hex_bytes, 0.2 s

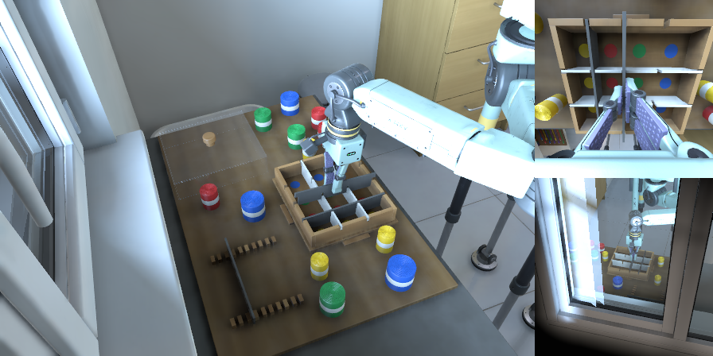R 99 703 680, -6 100 -2, -33 0 94, 3. Base. Camera 781, -5 70 71, 100 7 0

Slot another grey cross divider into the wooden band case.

8027FC83B7FF7DB800FFF800800800
